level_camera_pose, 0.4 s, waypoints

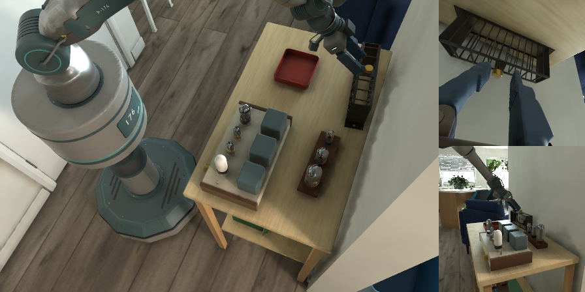R 314 905 727, 65 75 -14, 20 0 98, 40. Camera 1038, -10 89 45, 99 11 0
R578726432565575486520500598040

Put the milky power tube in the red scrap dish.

R571710428566575496507500600040
